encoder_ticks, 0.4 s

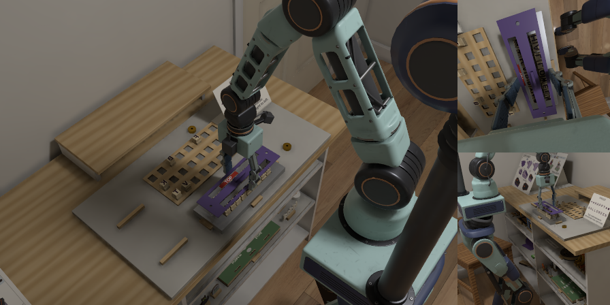R joints -10 26 -8 131 8 23 84, 386 16 89, 1 0 -100, -100 -1 -1, 73. Torso joints 392. Base. Camera -126 626 1095, 44 -49 -76, -76 -65 -2
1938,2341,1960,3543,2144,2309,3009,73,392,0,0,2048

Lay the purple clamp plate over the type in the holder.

1939,2356,1959,3543,2147,2296,3010,63,392,0,0,2048
